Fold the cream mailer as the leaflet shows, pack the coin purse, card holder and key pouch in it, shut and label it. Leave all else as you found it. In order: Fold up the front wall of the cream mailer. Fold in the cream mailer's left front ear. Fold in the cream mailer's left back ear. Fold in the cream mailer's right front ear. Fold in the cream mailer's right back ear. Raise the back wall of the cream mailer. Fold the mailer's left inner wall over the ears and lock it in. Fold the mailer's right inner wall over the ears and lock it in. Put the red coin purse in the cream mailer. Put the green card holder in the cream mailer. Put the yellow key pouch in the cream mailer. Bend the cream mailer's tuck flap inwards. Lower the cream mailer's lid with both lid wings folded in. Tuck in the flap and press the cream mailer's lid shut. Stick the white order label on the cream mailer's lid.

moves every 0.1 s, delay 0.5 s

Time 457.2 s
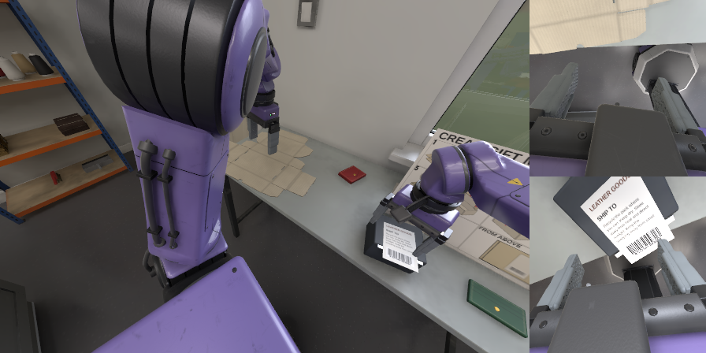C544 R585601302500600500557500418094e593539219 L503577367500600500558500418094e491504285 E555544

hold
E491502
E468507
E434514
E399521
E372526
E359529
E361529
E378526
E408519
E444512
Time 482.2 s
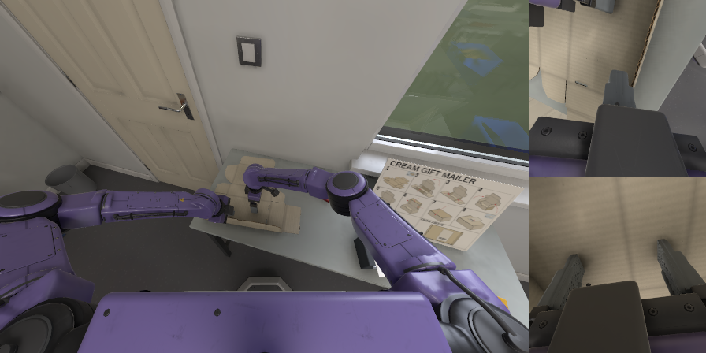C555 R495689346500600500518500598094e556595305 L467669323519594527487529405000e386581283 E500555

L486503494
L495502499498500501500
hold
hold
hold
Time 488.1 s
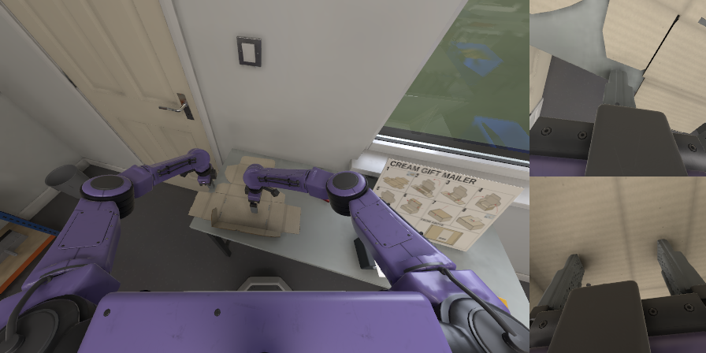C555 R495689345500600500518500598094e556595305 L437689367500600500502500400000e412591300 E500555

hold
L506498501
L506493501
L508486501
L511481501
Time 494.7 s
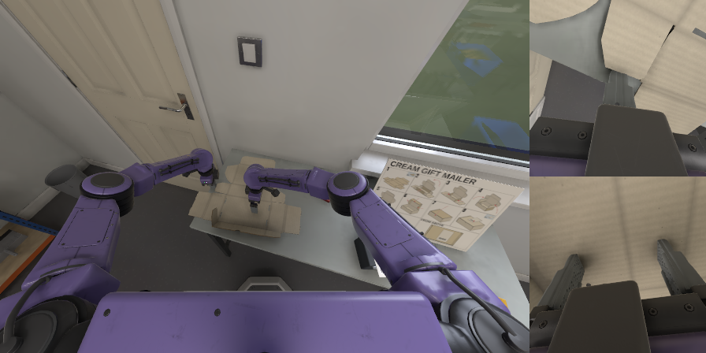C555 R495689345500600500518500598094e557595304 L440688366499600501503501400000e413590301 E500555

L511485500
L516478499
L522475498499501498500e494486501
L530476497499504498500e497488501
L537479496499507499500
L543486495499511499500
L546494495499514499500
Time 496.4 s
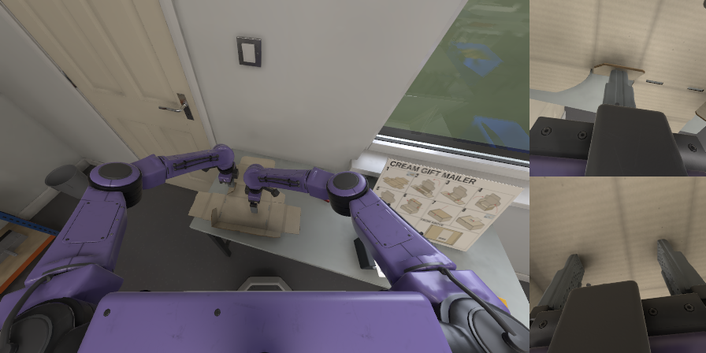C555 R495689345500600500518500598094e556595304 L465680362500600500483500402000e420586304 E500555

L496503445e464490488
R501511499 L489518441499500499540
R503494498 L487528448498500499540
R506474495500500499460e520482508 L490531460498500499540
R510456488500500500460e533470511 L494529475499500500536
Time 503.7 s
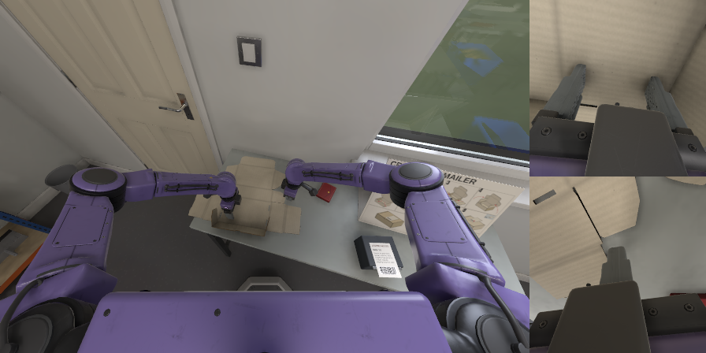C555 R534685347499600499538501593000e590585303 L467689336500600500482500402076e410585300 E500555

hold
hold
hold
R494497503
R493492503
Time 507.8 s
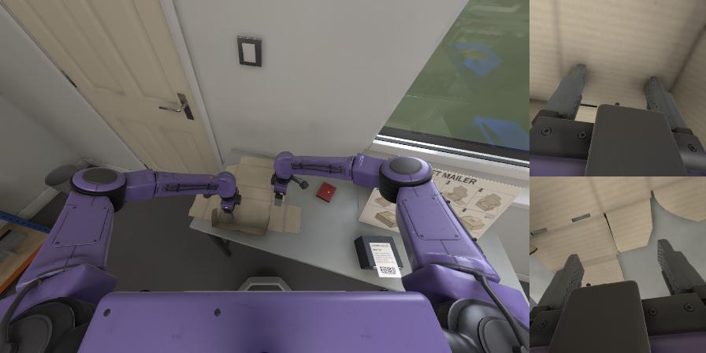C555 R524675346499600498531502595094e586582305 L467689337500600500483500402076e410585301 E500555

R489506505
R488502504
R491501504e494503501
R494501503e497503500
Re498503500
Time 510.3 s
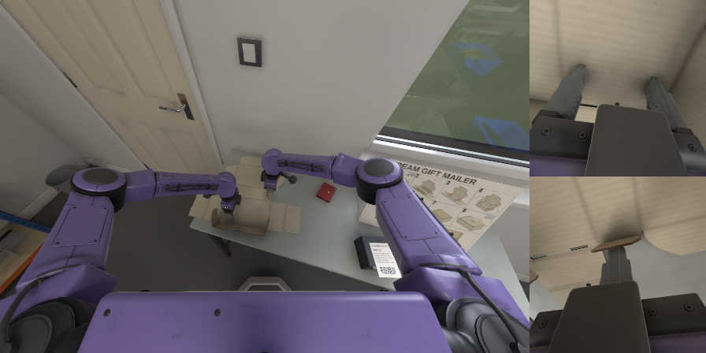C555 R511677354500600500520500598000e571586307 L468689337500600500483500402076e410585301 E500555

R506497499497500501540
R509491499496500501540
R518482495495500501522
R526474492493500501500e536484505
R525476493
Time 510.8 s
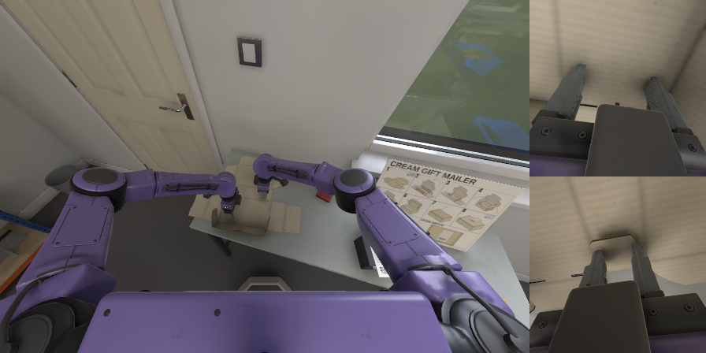C555 R505686355500600500517500599043e560593305 L468689337500600500483500401076e410585301 E500555

R517484495
R508493498497500500500
hold
hold
hold
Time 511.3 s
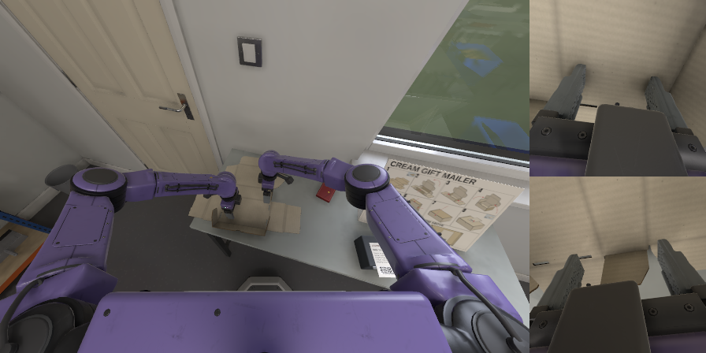C555 R510680353499600495517506598094e566590306 L468689337500600500483500401076e411585301 E500555

R500501497
R500500492
R499500489
R499498488
R498493486497500501500
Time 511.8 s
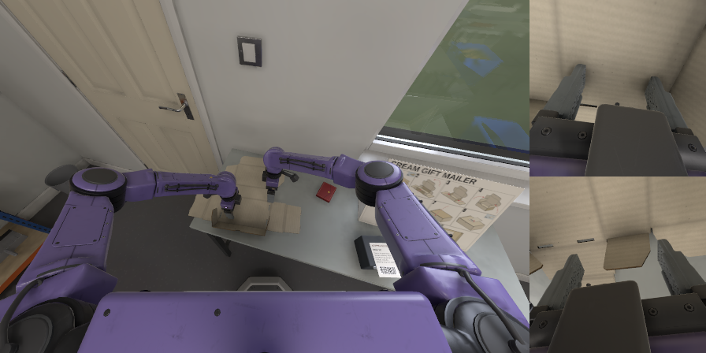C555 R513676352499600492517508598094e572588307 L468689337500600500483500401076e410585301 E500555

R497487482494500501500
R495485475491500501500
R494485471490500501500e508496500
R493490467491500501500
R493495465
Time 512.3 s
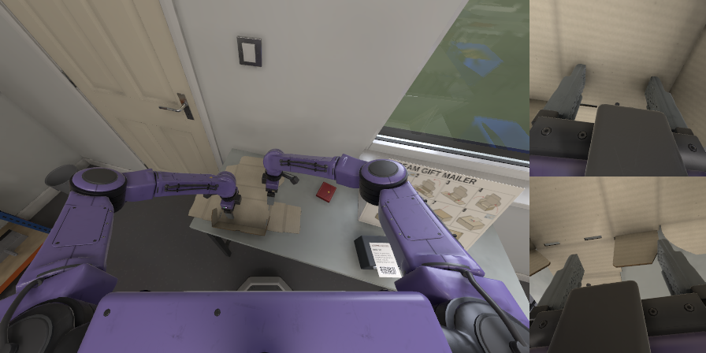C555 R513675348499600492517508598094e575586307 L467689337500600500483500401076e410585301 E500555

R493500465
R493505465
R493510466496499501500
R494513468
R496515475499500500500e504507498
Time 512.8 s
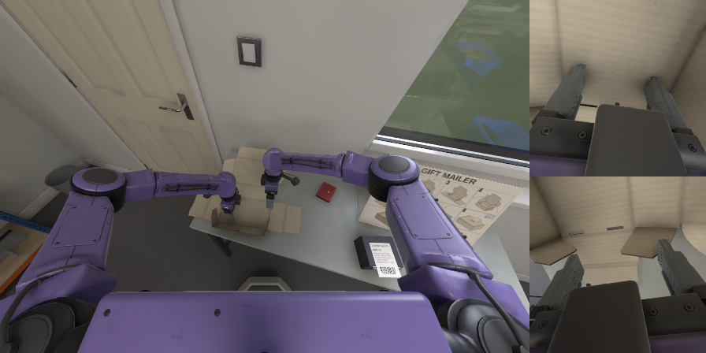C555 R511669340498599485518515597094e578583307 L467689336500600500482500402077e410585301 E500555

R498517484502500500500
R499518494504500499500
R499518501504500499500
R499517507
R499516510501500500489
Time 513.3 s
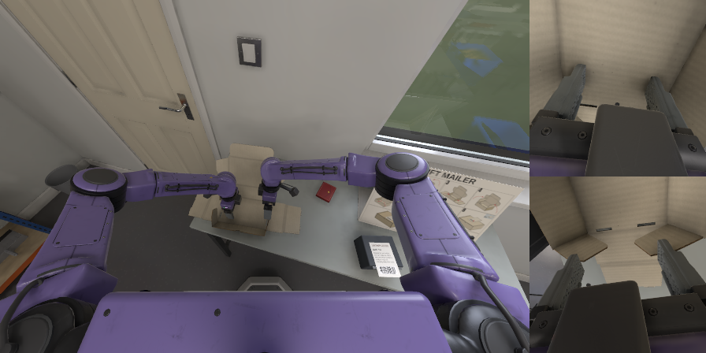C555 R509669328497599484517516597094e581581307 L468689337500600500482500402077e410586301 E500555

R499517512501499500500
R500517513502499500481
R500518512504499499500
R500517511506500499489
R500517509505500499500
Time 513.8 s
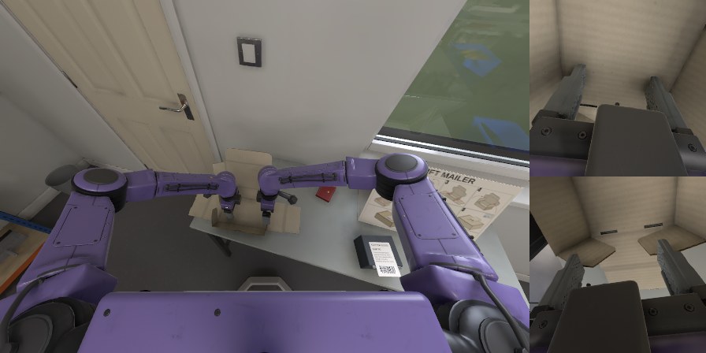C555 R508671326499600492518508598093e581581308 L467689338500600500482500402077e410586302 E500555

R500515506503500500490
hold
hold
hold
hold
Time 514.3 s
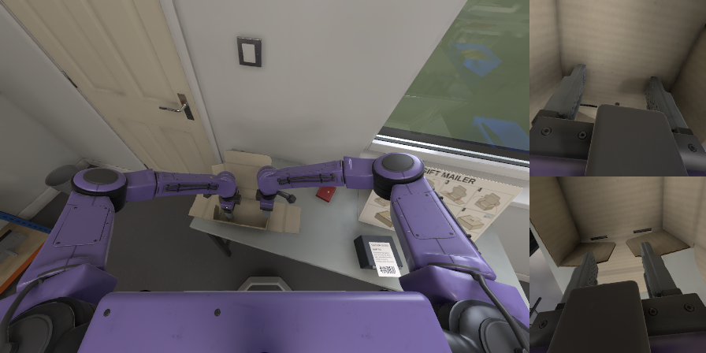C555 R507673329500600499518501598056e579581308 L467689337500600500482500402077e410586302 E500555

R501515502496500500500 L498491499499494498500e490494496
R501517501493500501494 L496468500499488497500e480480493
R501519499491500501500 L494445501499482496500e473470490
R502519498491500502495 L492431505499478496500e469460487
R502519499493500501500 L484441505499476497500e471467485
R502517500495500501500 L476458506499474498460e474475484
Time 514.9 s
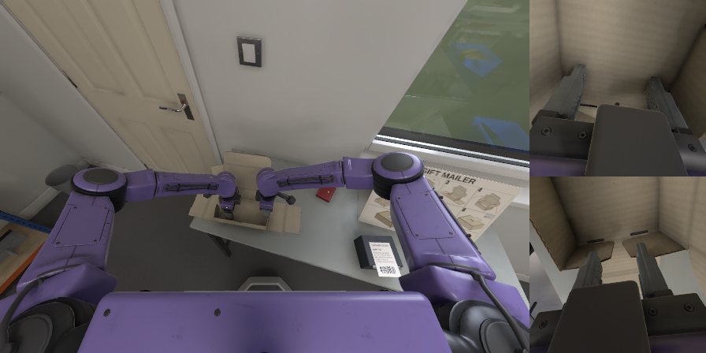C555 R507673330500600502518498598045e579581308 L468689337500600500482500402077e410586301 E500555

L468477507499473500460e477484484
L462490508498472501460e478489483
L459498508498472501463e481496484
L458501509499472502500
L458503509499472502500
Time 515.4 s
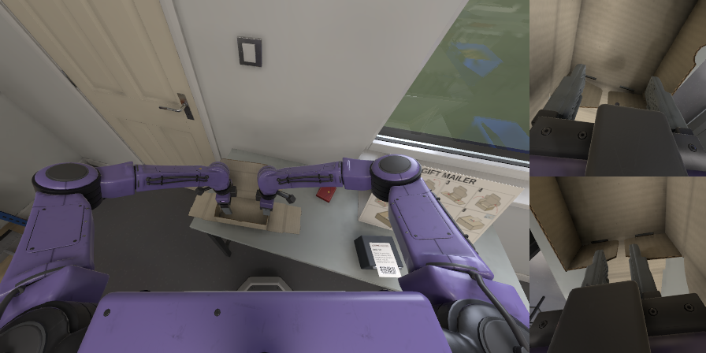C555 R507675329498600493518507598029e579583307 L464670336504600500506500400077e400574296 E500555

L458504509499472502500
L458505509499472502500
L459506508499472502500
L460509508499472502500e489502488
L460513508499472501500e489505487
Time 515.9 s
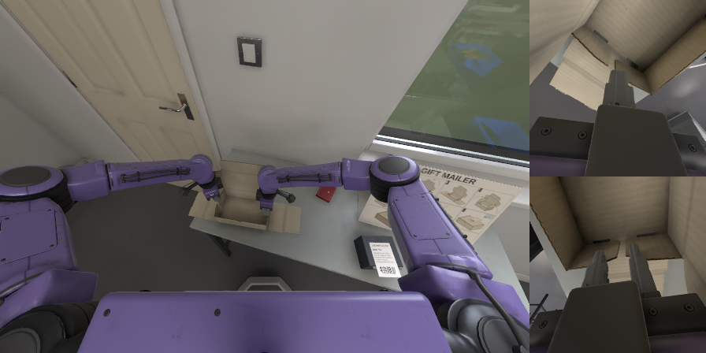C555 R507675328498600491518509598029e578583307 L450667338503600500541499409000e392572290 E500555

L462519509499472501500
L462524509499472501500
L464530510500472501500
L466534510500472501500
L467538510500472500500
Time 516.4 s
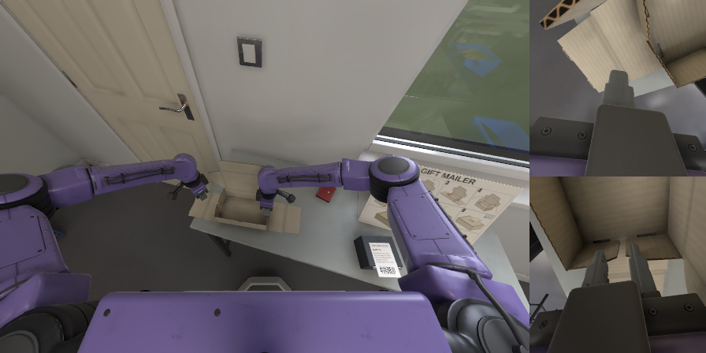C555 R507675328498600491518509598029e578584307 L436668340501600501568500427000e388571286 E500555

L469539510500473500500
L477539508500479500500e506520504
L487537505500485500500e508519506
L498527503
L505516502
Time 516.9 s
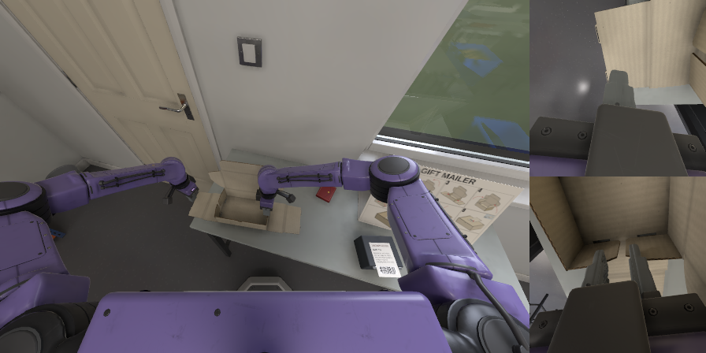C555 R507675328498600491518509598029e579583307 L423676343500600500590500456000e387574284 E500555

L509507501
L510503500
hold
L505501502
hold
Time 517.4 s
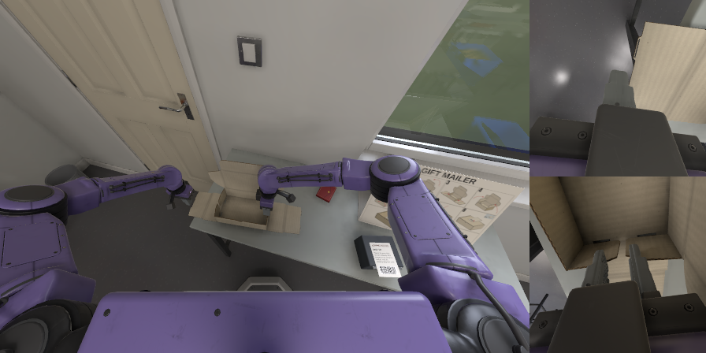C555 R507675328498600491518509598029e579583307 L415689345500600500598500481000e390580286 E500555

hold
L505496501
L505490501
L507483500499500495500
L510477500498500491500
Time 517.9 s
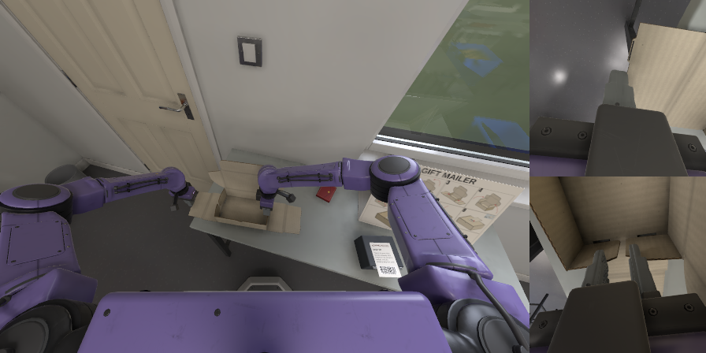C555 R507675328498600491518509598029e579583307 L417690344500600501598500483000e391580287 E500555

L517470499497500484500
L526466498496501479500
L540468495495501475500e488498485
L553475493495501473500e492505489
L561491492495501472500e499514496
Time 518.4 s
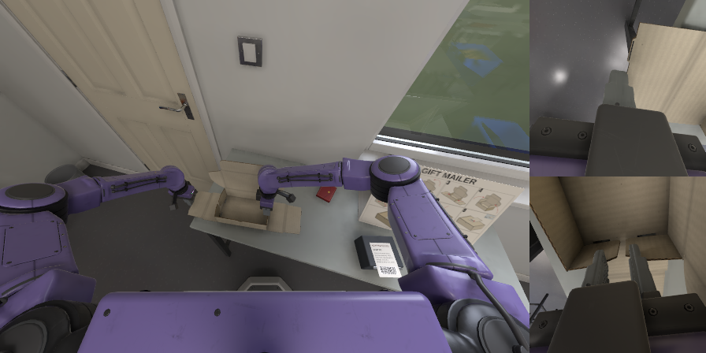C555 R507675328498600491518509598029e579583307 L417687344501600501598499483000e390579287 E500555

L556506493495500474500e504520501
L529519498496500483500e506521503
L499528503498500494500
L480535507501500505500
L477537507502500512500
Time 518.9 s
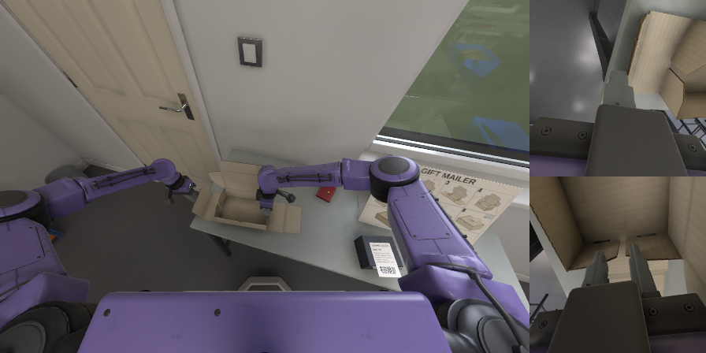C555 R507675328498600491518509598029e579583307 L428676342527596496595473483000e385577282 E500555

L488530505502500511500
L499520502501500508500
hold
hold
L504503501
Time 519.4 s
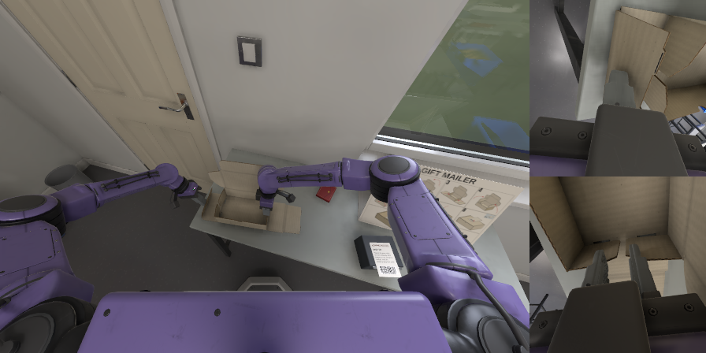C555 R507675328498600491518509598029e579583307 L434682341540591493590459484000e387583282 E500555

hold
hold
hold
L507492500499501499500
L510482499499500497500
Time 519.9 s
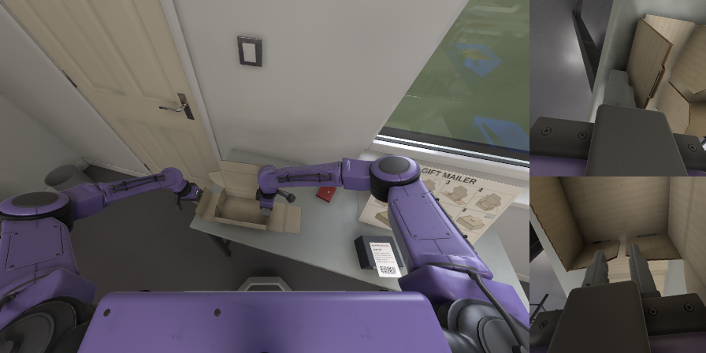C555 R507675328498600491518509598029e579583307 L433688341532595495593467484000e389584285 E500555

L512473499502498492500
L514470499506496487528
L516470499510494483500
L521471499513493481540
L529474499515491482531
L539480500516490485516
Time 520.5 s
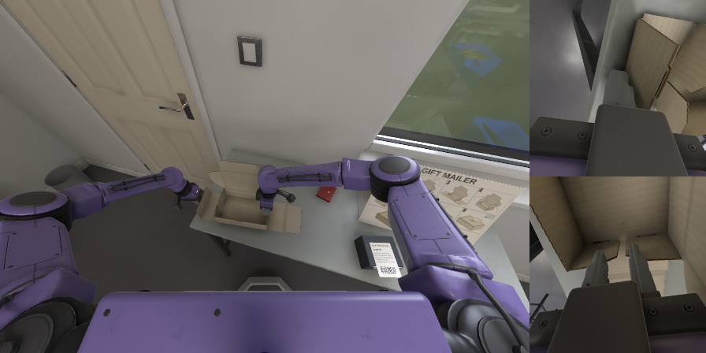C555 R507675328498600491518509598029e579583307 L434685341533594495593467484000e388582283 E500555

L544486502518489491500e491501483
L546493503519489496500e499495499
L541498504517490500500e503494507
L536501504515493502500e505498510
L530502504513494504500
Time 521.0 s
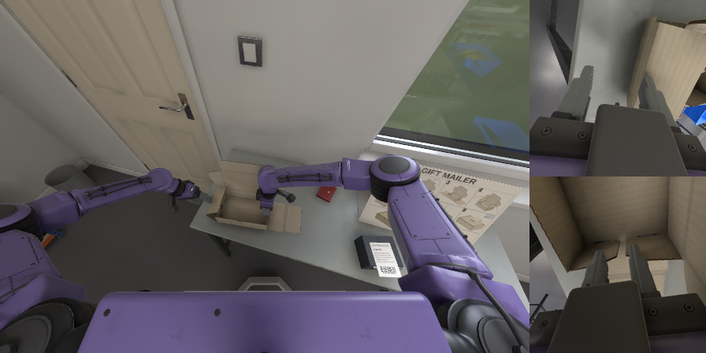C555 R507675329498600491518509598029e579583307 L439675340549586509587452485059e381580275 E500555

L524504505513495507497
L517509508513496512500
L510513512513496518491
L505517514513496522500
L502518514512497524500
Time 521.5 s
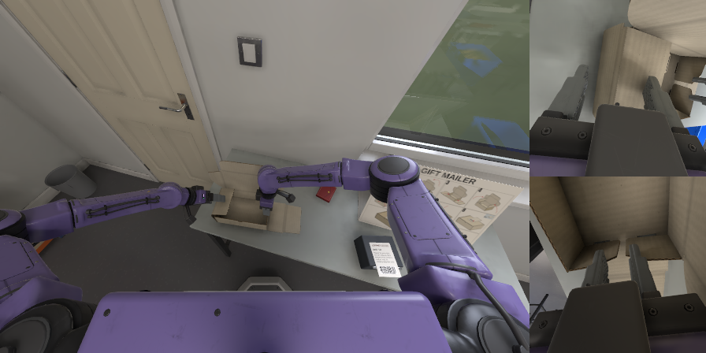C555 R507675328498600491518509598029e579583307 L453672340551579535586451486070e380579273 E500555

L499520513510498524500
L495520511507499523496
L492519509505499520500
L490518507503500517491
L489515506502500514500
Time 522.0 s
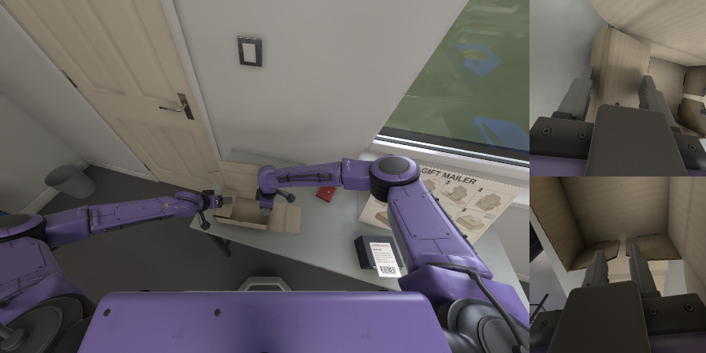C555 R507675328498600491518509598029e579583307 L460675342536579549593468483059e382587274 E500555

L490511505501500512489
L492508503
L494506503
L496505503500500502500
hold
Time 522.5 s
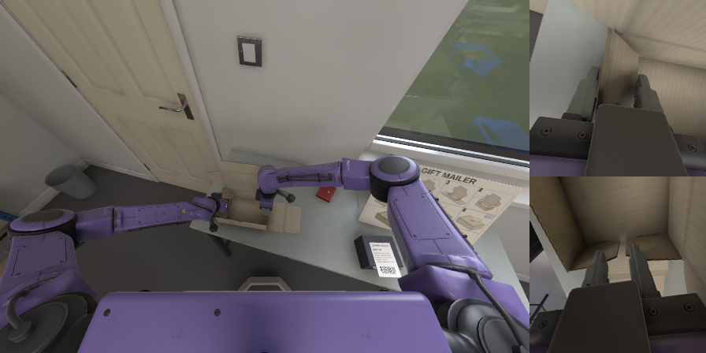C555 R507675328498600491518509598029e578583307 L458682344513580558598496483046e388594280 E500555

hold
L499503502500500500473
hold
hold
hold
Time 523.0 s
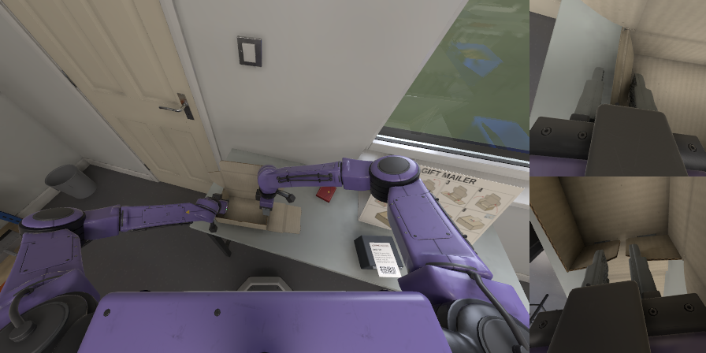C555 R507675328498600491518509598029e578583307 L455684345505581559598507483035e390595281 E500555

hold
hold
hold
L499503503500500503500
hold
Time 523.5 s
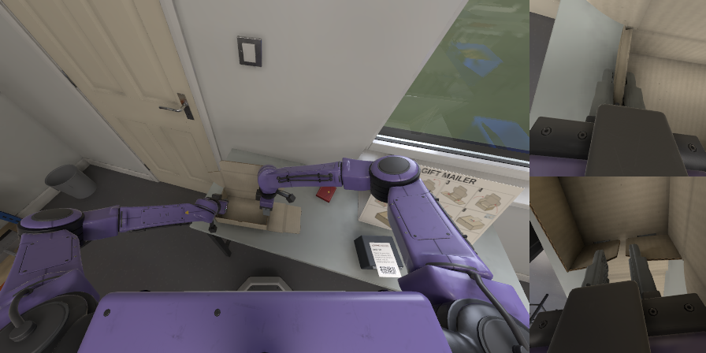C555 R507675328498600491518509598029e579583307 L455684345507580559598505482014e389595281 E500555

L499502503500500503504
hold
L499504503500500502509
L498509503
L498513503500499501509
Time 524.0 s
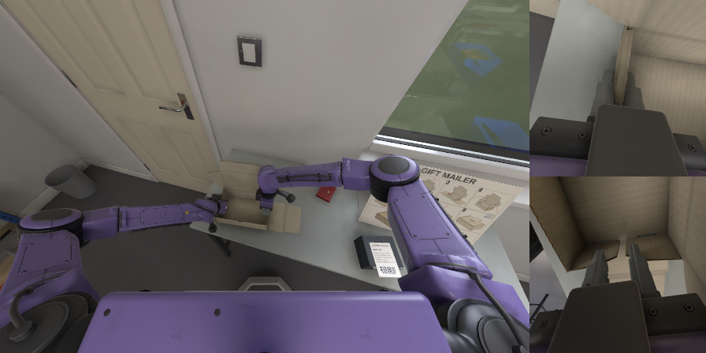C555 R507675328498600491517509598029e579583307 L455684345507580559598505482013e389595280 E500555

L498516503
R505509501501504500500 L498519502499499501509
R505497498503511500500 L498521503
R507486496505518501500e517484499 L498520503500500501509
R508479495506523501500e521479498 L498518503
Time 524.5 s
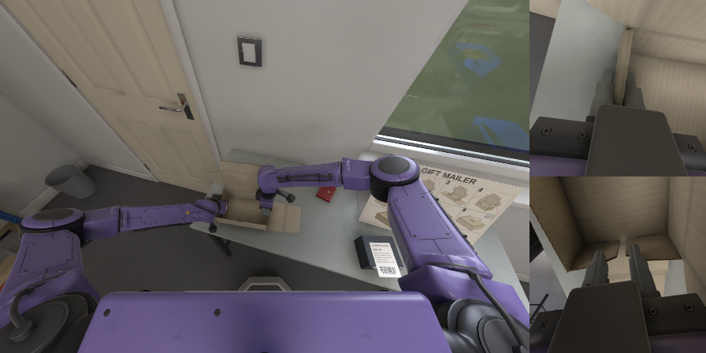C555 R507675328498600491518509598029e579583307 L455685345506580559598506482015e389595281 E500555

R510476495505525501500e522478497 L498516504503501500509
R513480497504527500500e519479497
R518488498502527499497e518484496 L499516505504501500510
R521495498500528499500e518489495 L499516505504500500508
R522499498499527499497 L499514505504500500500
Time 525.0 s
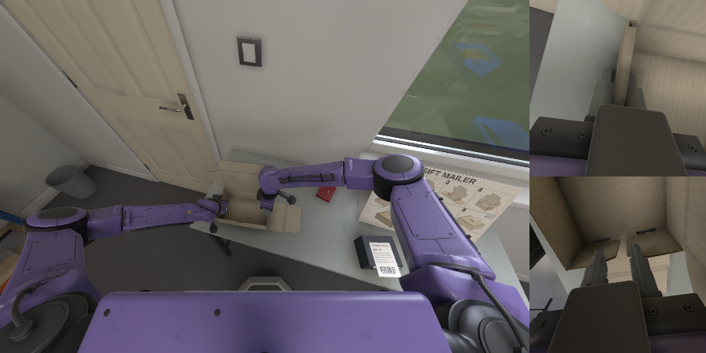C555 R508674328497600494525506597031e580581307 L455687345504582557598506483017e390596282 E500555

R524501499499527498500 L499511504e501509496
R524503498498527498497 L500509504e500509495
R525504498498528498500 L500508504
R525504498499528499497
R526505497499528499500
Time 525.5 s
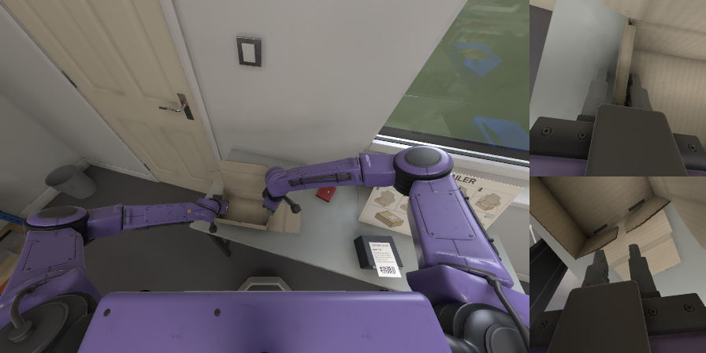C555 R514666325496600502559501581025e589574306 L455687345504583556598507483024e390595282 E500555

R527507498499527499497e518497491
R528508498499527499500e518500491
R529511499499527499497e519501490
R531513498499528499500e519504489
R532516499499528499497
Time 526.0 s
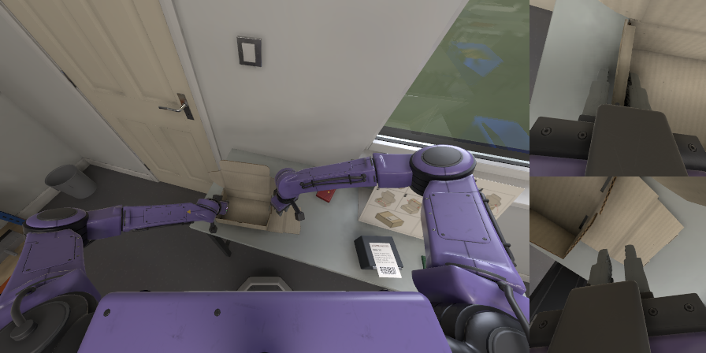C555 R523667323498600501582501558019e594571303 L455687344504583556598507483024e390596281 E500555

R534519499499528500500
R535522499499527500497
R536523500499527500500
R531520500499523500497
R521514501500516500500
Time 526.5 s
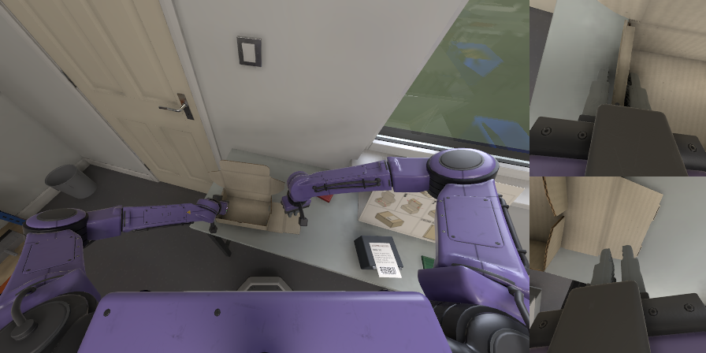C555 R533669322499600501597500526013e601571300 L455687344504582557598507482024e390596281 E500555

R511508501
hold
hold
hold
R500518501e496512502 L499509504503500499484
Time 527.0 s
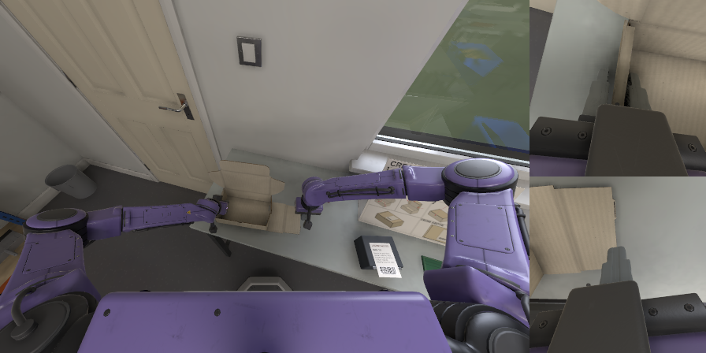C555 R547677320500600500599500488000e610573294 L455687344504582557598507482024e390596281 E500555

R501533501e492521504
R499540501e488526506
R497535501 L499510504
R493522502
R491512503 L499510504503500502500
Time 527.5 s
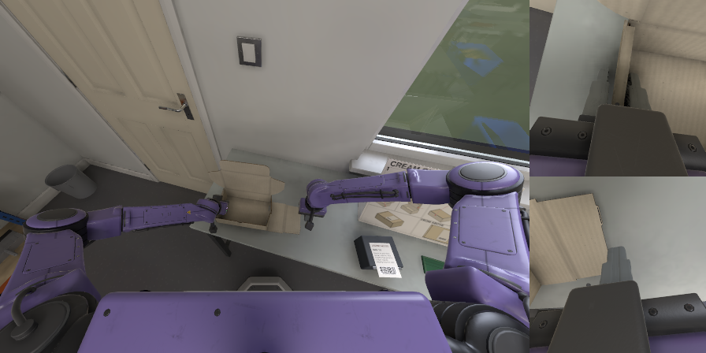C555 R549678320500600501599500483000e610573294 L455687344504582557598507482024e390596281 E500555

R489504504 L498510504503500502504
R488502504
hold
R493502503500501500500
R494502503
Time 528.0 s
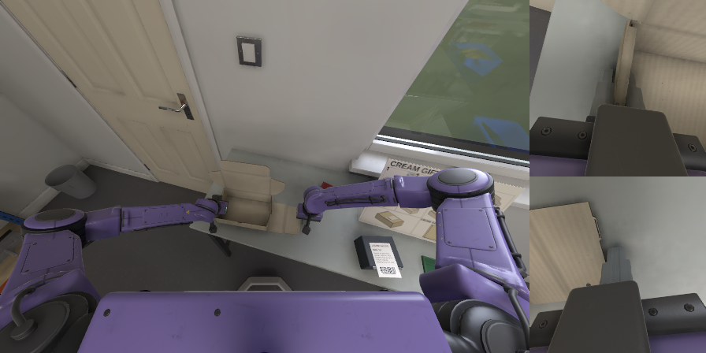C555 R548690320500600500599500483000e607580295 L455687344506582557598504483014e389596280 E500555

hold
R494502503500500501500
hold
hold
hold
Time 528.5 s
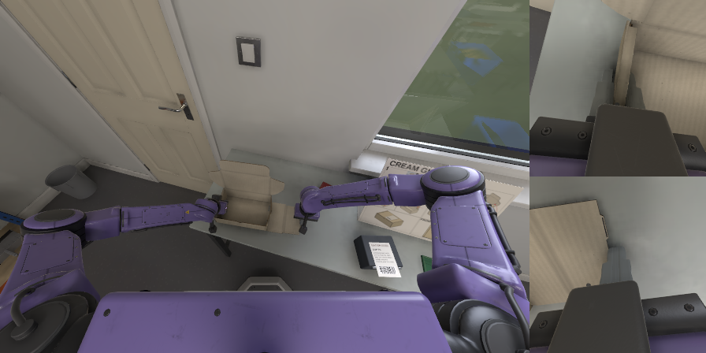C555 R546690321501600500599499483000e603580297 L454687345506582557598504483014e389596281 E500555

R494497502
R493491501500501502500
R492483501501501505500
R489475501501501510500e519491488
R482468503503500516500e528490481 L499510503
R473465505503500522500e528494479
R460467508504500525500e522497483
R447475510504500527500e511507490
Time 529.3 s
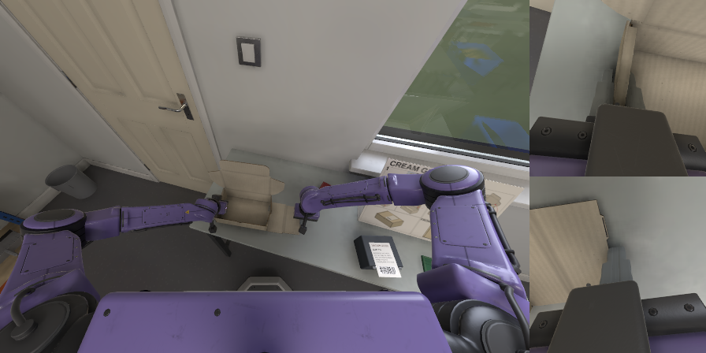C555 R546689320501600500598499482000e604579297 L454686344507582557598504482014e389596280 E500555

R439490511505499528500
R444505511504499526500 L499510503503499503500
R472518507503500517500
R503528501501500506500
R521534498499500495500
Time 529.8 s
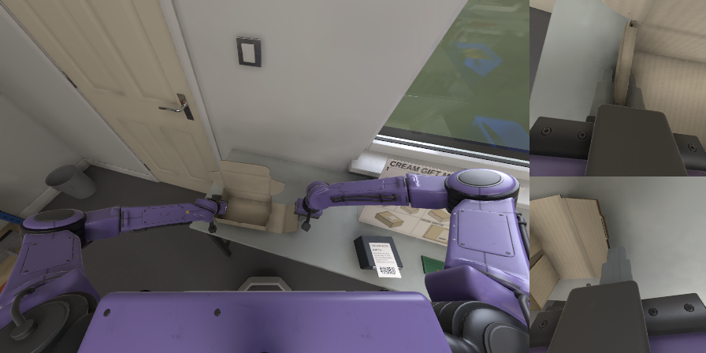C555 R540678321483599504597517482000e612577292 L454687345507582557598504482014e389596280 E500555

R524537497498500488500
R512529500498500489500
R501519502e486508509
R495510503e490507506
Re495504503
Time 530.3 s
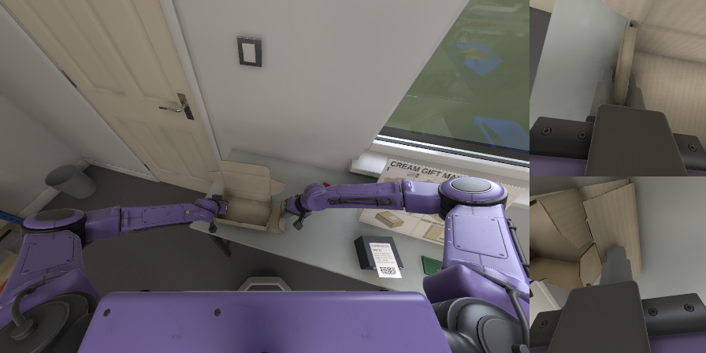C555 R525679324458590508589543484000e612583291 L455687344507582557598504482014e390596280 E500555

hold
hold
hold
R492492502
R489482503500500502500
